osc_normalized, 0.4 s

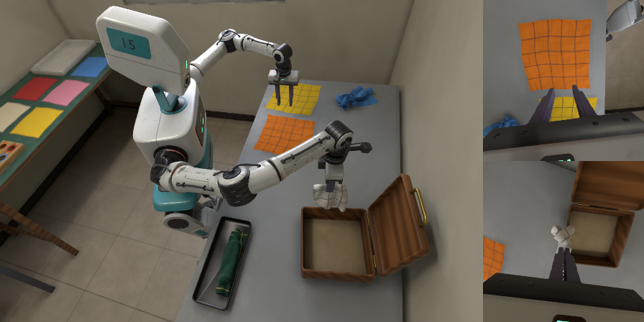R 572 -276 207, 0 0 -100, -18 -98 0, 3. L 489 262 138, 0 0 -100, -95 30 0, 45. Base. Camera 380 -800 1052, -9 63 -77, 99 -3 -15

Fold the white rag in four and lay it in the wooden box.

[0.066, -0.138, 0.000, 0.005, 0.004, 0.015, 1.00, 0.000, 0.000, 0.000, 0.000, 0.000, 0.000, 0.29, 0.000, 0.000, 0.000]
